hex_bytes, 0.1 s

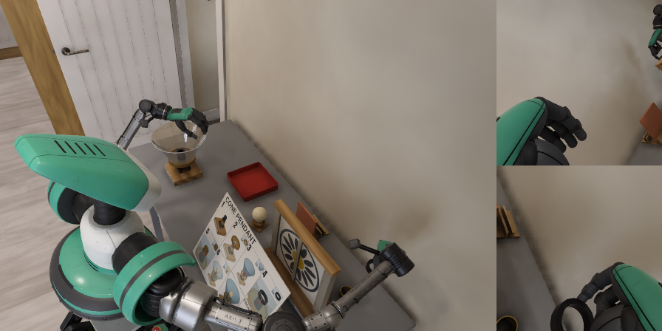R 404 908 576, 0 100 2, 44 -1 90, 32, tips 15 14 124, 15 77 125, 6 45 62, -10 42 56, -22 42 51. L -173 803 1087, 62 77 -12, -76 63 15, 35, tips 15 -22 124, 21 -72 125, 4 -72 125, -12 -72 121, -28 -75 109. Base. Camera 1141, 1 66 75, 100 -2 0

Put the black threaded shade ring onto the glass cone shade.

8088167F3800800800D2D800800800800800800800800800800800800800800800800800800800800800A33800800800800800800800800800800800800800800800800800800
